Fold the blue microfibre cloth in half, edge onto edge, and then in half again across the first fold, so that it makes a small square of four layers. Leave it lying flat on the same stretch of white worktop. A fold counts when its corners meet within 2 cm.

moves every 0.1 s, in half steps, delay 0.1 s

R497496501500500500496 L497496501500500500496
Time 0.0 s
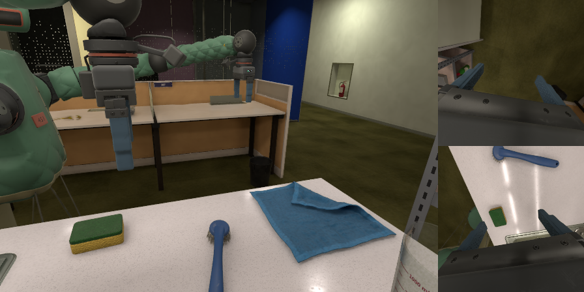C520 R464535338500600500533500405110e356464274 L524540502500600500467500594110e421502574

R506498502500506500500 L496498488498496499500
R518502502500514500486 L494498468496488501486
R538506501502526501500 L495502437492476504500
R557512501502538501489 L496504405490464505489
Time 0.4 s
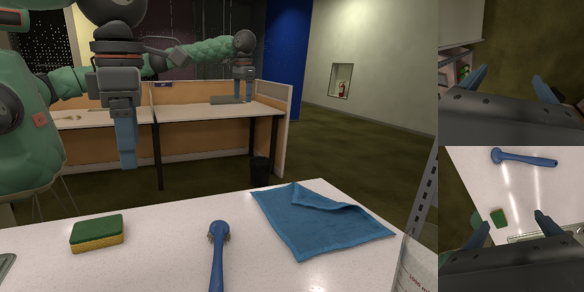C520 R469535338499600501523501403096e360463275 L524540495499600497459502591096e423503571

R571520502504546501500 L495508383488456504500
R577524505504550501489e590492522 L492510374485450505489
R577524505504554501500 L491516373483448505500
R577526505502554501488 L492520376483450505488
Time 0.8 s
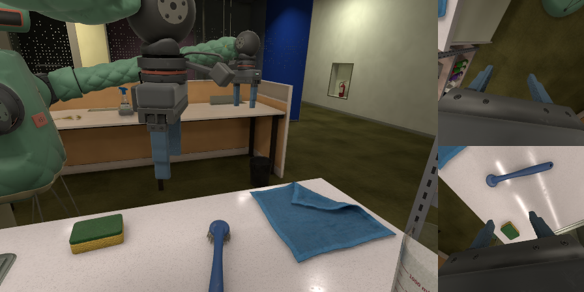C520 R485541339498600503487503401074e375461279 L523543469498599487430508571074e429506560

R577530505502554501500 L491524378483450505500e530520434
R578534503503554499489 L492528374483448505489
R576536502504554499500e588498534 L494530376483448505500
R578538503504556499489 L492534374483448505489
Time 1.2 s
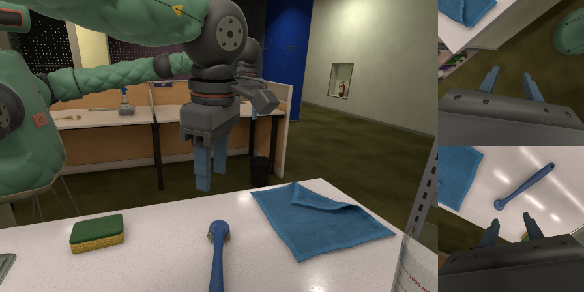C520 R502549339498600506450504414051e391459285 L522550442501597475409511539051e435509548

R577540505502556501500 L495534379483448505500
R579544505502556501494 L496538377482446504494
R577544505504552499500e592510546 L497538380483450505500
R577546505504550499500 L493542378483454505500
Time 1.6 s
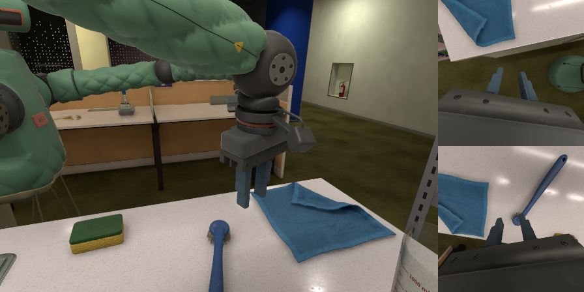C520 R519559340500600508420505440034e407458293 L522558416508594466400510502034e439513535

R573550503503544499500 L494548381486458503500
R567554503502536501500 L496552392489464502500
R556546503503528499500 L496548411491472501500
R542534502501522498500 L496536435494480500500
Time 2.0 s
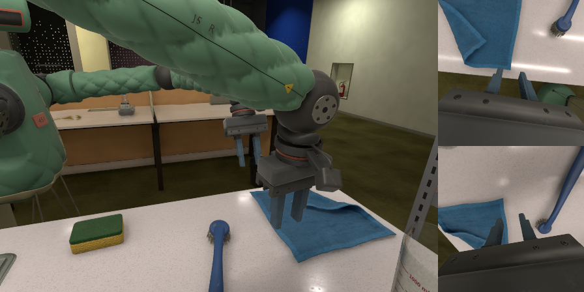C520 R534571340501599510407505464034e421462301 L522570393515591462403506475034e442518520

R520516503501512498500 L498518465496488501500
R507502505 L496504488498496499500
hold
R497494503498500499500
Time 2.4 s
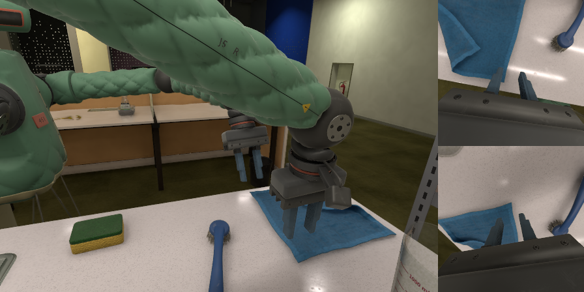C520 R538573340502599510405505469034e424463303 L522572389518590461405505470034e442519517

L497498501
hold
hold
R496494501
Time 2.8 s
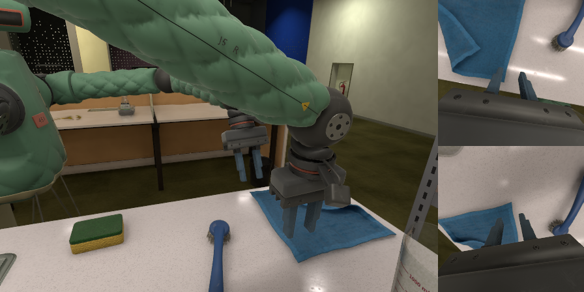C520 R538574340502600510405505470034e425463303 L522573388517590461405505470034e442519517

R493492502 L495494502
R493490502 L495492502
L495494502
hold
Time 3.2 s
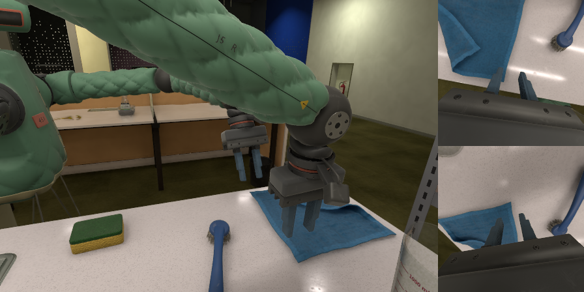C520 R537573340502600510405505470034e424462303 L522572388517590461405505470034e442519517

hold
R498514506 L503512510
R497532508e536522513 L507530515
R498554510e542532513 L510554519
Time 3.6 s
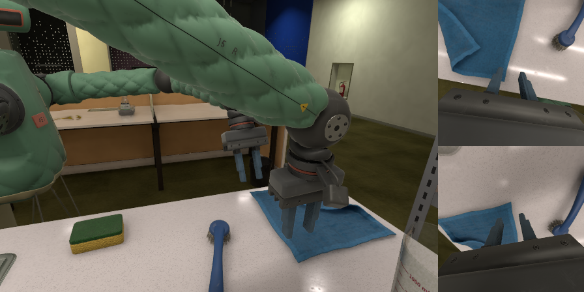C520 R537576341502600510405505469034e426463303 L523575390517590461405505470034e443521518

R498566510e546540513 L508566518
R498560506e541540511 L504560512
R497542503e535534508 L501542504
R496518501e525524507 L496518501
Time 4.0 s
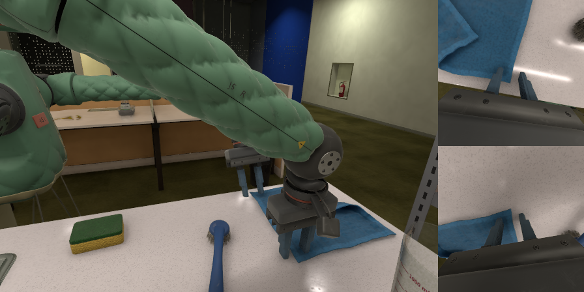C520 R538588342502600510405505470034e430467305 L525588392517590461405505470034e443528519

hold
hold
L496508501
R496508501502500501489 L496508501502500501490
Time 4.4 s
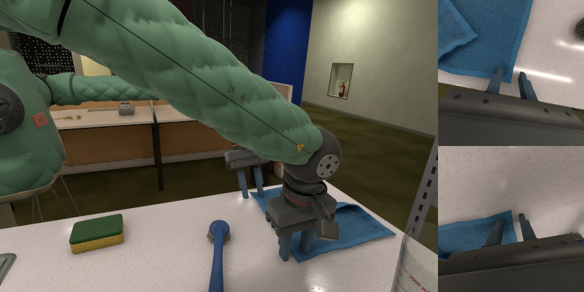C520 R538588342502600509405505469033e431468305 L525587392518590460405506470034e443528519

R499504502 L499504502
R505502504501502498479 L505502504502500501479
R512500507 L511500506
R511500506500500500495 L511500506500500500494
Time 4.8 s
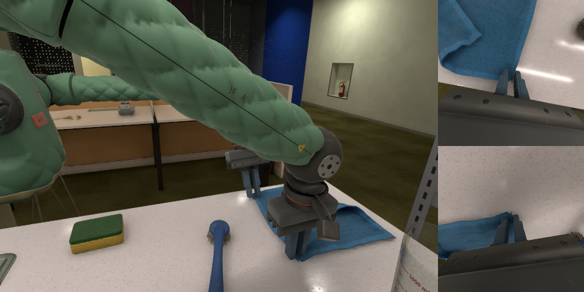C520 R539588343503600509405506470012e432468306 L526587393518590461405505470013e443528518

R509500505 L509500505
R505500504502500501503 L505500504500500500504
R501500503500500500495 L503500503500500500495
R499500502500500500500
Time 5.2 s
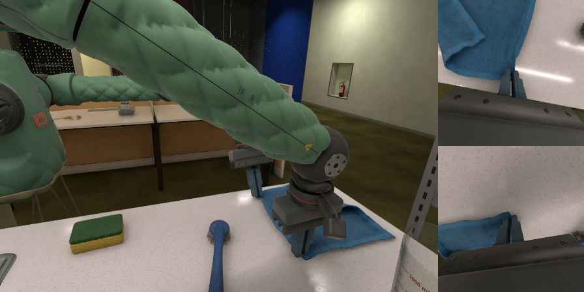C520 R541588343502599510405505470005e433469306 L528587393518590461405505470006e443529518

L499500502
hold
hold
hold
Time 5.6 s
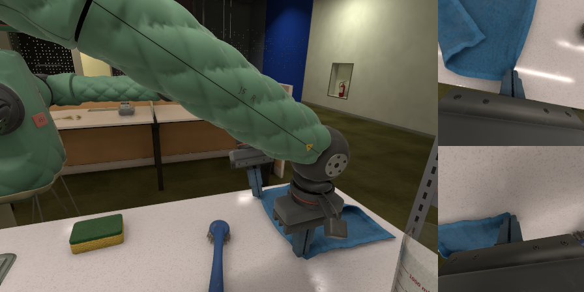C520 R541588343502599510405505470002e433469306 L528587393518590461405505470002e443529518

R499492502 L501490503
R503474503 L503472503
R512444507 L511444506498500499500
R520412509e515486524 L518414509494500500500
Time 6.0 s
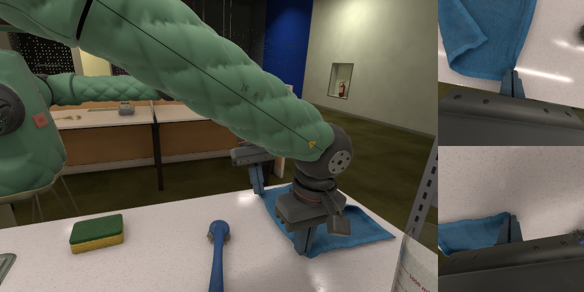C520 R543584344502599510405505470002e432467307 L529583394518590460405505470002e443526518

R531394513499498502500 L528398512492500499500
R543390516499498504500 L538392514490500498500
R551394517e542510537 L546394514489500500500
R554400515499500502500e545520533 L550400514489498500500
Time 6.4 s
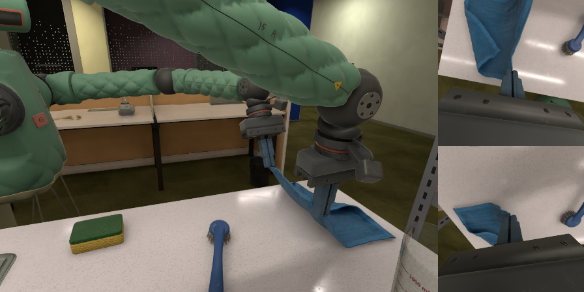C520 R552562347500600510405503469002e434463312 L537561396518587454405503469002e443520516

R554400515499500502500e548518539 L548400513490498498500
R551394517499500502500e551524540 L545394512490500498500
R547392517497500501500e554524545 L541392515492500499500
R546396514e558530546 L539396514492498499500
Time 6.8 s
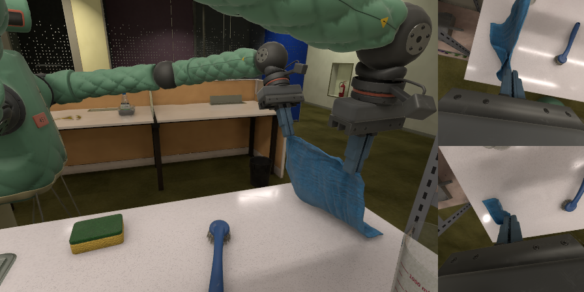C520 R563542350499600509405501469002e440464317 L548541399518584449405501469002e442513510

R541404515499500502500e557524553 L536406513492498497500
R530428511 L528428512492500497500
R514464507499498502500 L511462504494500500500
R492508499 L489506500
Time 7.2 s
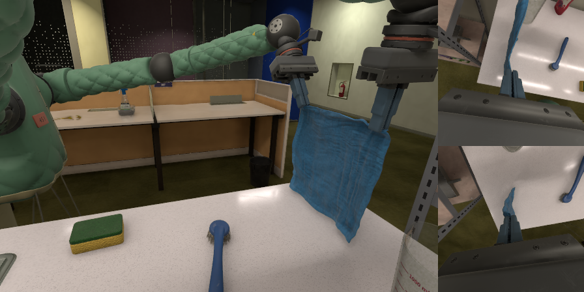C520 R571527352497600509405500468002e445465324 L554526401518581445405500469002e441507503

R471546492 L469544491
R452572485 L454572487
R439584480 L440586483
R433584480 L433586480
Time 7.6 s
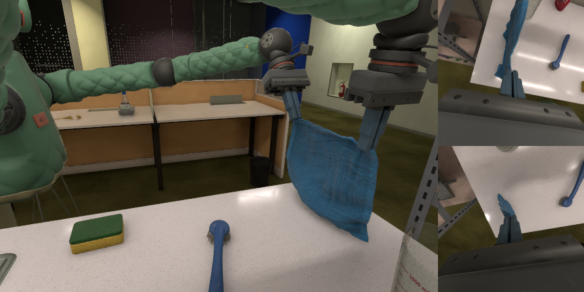C520 R563541349497600508405500468002e440468314 L546540398519581445405500468002e442514513

R427584480 L427586478
R421580478 L423580478
R429564479 L430568481
R442546483e486522474 L442548483
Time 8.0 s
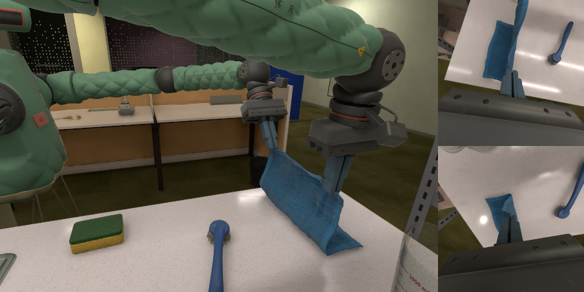C520 R548558344498600509405500468002e430473300 L532557393519581445405500468002e442522523

R463528491 L463528491
R482510498 L480510497
R494498500 L493500502
hold
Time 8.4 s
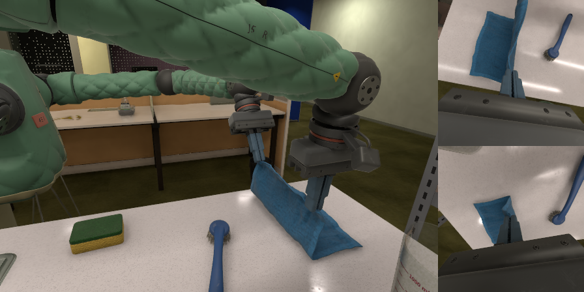C520 R544562343497600508405500468002e428474298 L527561392519581444405500468002e442523525

hold
hold
hold
L497494501
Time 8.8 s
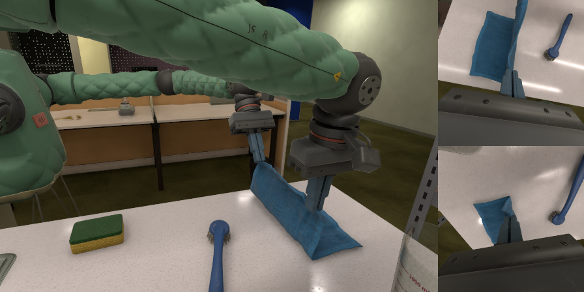C520 R544562343497600509405500468002e427474297 L527561391518581444405500468002e442523525

hold
R497496501
hold
hold
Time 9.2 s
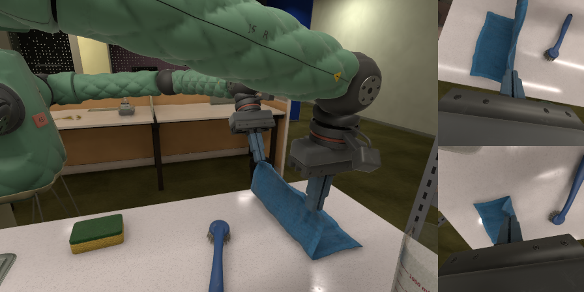C520 R544562343497600508405500468002e428474298 L527561391519581444405500468002e442523525

hold
hold
R516502508 L519502507
R539510516500502500500 L544510514
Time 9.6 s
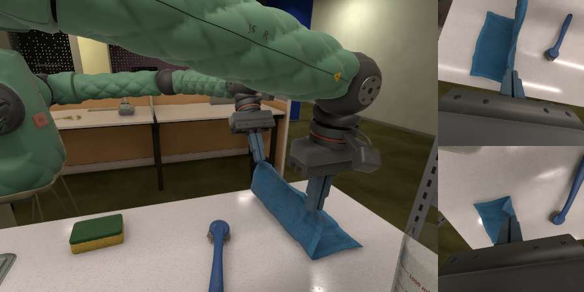C520 R545563343497600509405500468002e429474299 L529561392519581445405500468002e442524524

R559524526 L563526521498502499500
R567538526498502499500 L572538524
R565550526 L568550523
R556558522501502498500 L558556517
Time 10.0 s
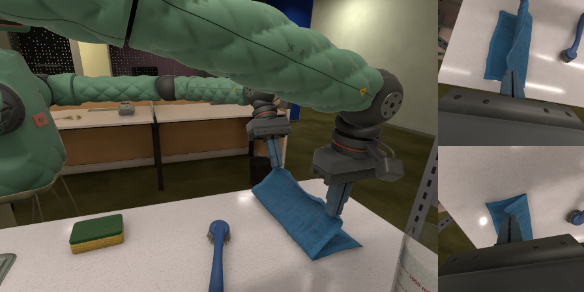C520 R560573349496600508405499469002e442477310 L545571396518581444405499469002e443531517

R541562515 L543562516501500498500
R532562512 L532562512
R520550509 L520550509
R512534507498500499518 L512534507500500500518
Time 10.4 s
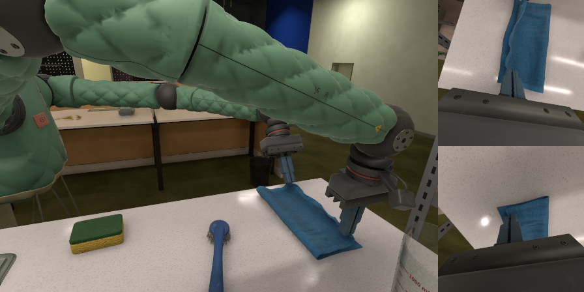C520 R567584351497600509405500470002e451484317 L551583398518581444405500470002e443538512

R503514503 L503514503
hold
L495494502
R497490501 L497492503
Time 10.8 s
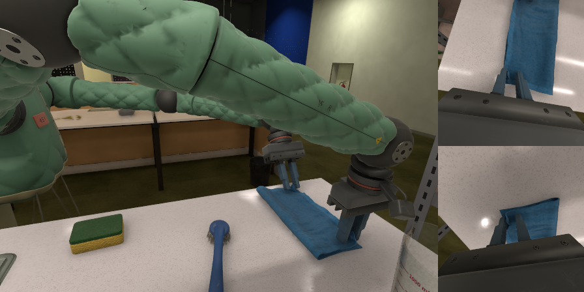C520 R567587351497600508405500469020e452485318 L552585399518581444405500470020e443540511

R497474501 L497474501
R497452501501494498504 L494448504500500500505
R491434497501476496500 L477422523
R486430493501458496504 L456412546500500500509
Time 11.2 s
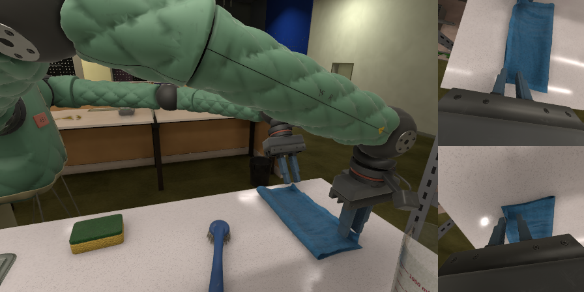C520 R567579351498600508407501463024e450482316 L551577400518581444405500470022e443535514

R480440491501450496500 L439414569
R478456490501448496500 L428432582500500500505e482470604
R479476486501444496500e503520492 L423452589
R483486488502436494504e506520494 L421468588500500500504
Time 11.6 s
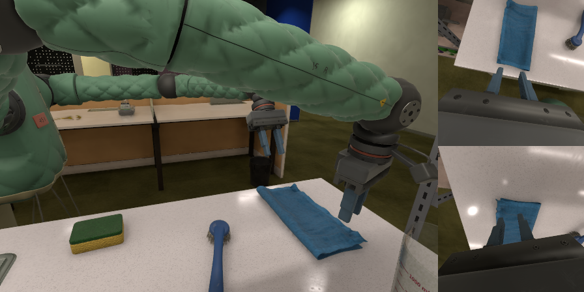C520 R564570349498600509428504430028e445482311 L537562416519581444405501469034e439526539

R485494488502432494500 L423478583
R484500490502428494500 L425482583499500502505
R484498492502426494500 L426486582
R484498492502426494504 L426488582499502502505
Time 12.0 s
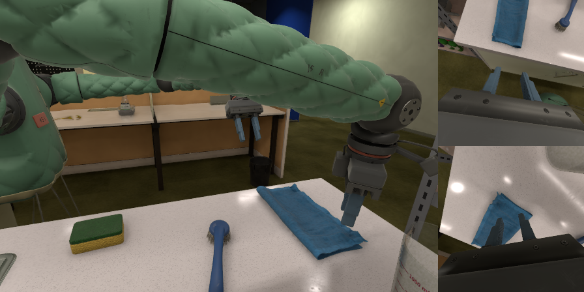C520 R561570346497600509472508404032e442486305 L522559433519581444405501469043e431524562

R486496493503426492500 L423490583
R488498493503432492500 L430492577
R491498495502442494500 L440494566
R492500497501458496500 L455496548
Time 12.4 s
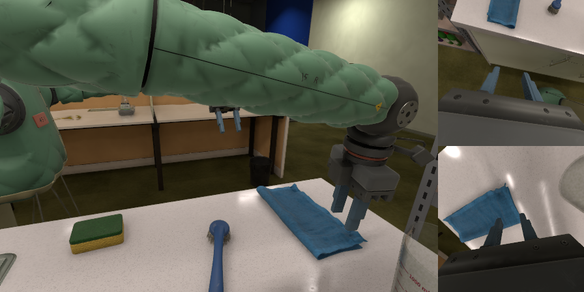C520 R559570345497600510521510403036e441490301 L508557448518580444405500470048e421524580

R494498498501478498500 L476500525
L490500509502500501503
hold
L497496501500500500500
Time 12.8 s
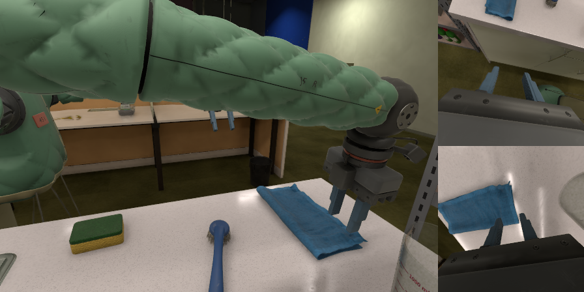C520 R559571344497599510530510405036e440490301 L505558451518581444405500470051e419524583

hold
R497494503498500499500
hold
hold
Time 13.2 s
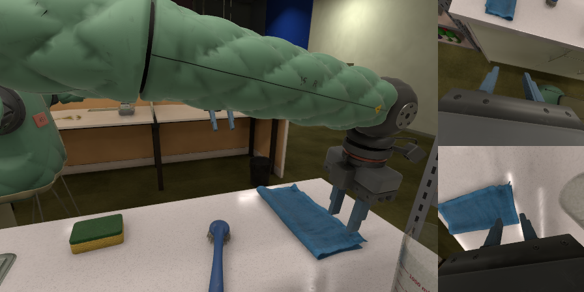C520 R559571345497600509530509405036e441490301 L505558451518581444405500470051e419524583

hold
R496496501
hold
L497498501
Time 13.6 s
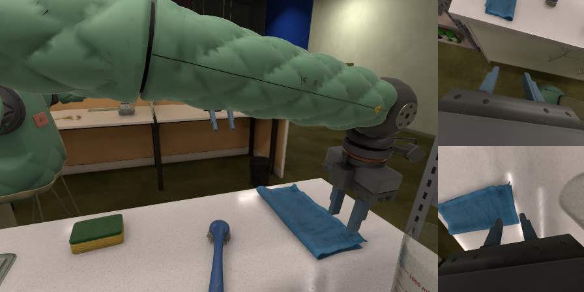C520 R559571345497600509530509405036e440490301 L505558451518581444405500470051e419524583

R496494501
hold
R496496501
hold
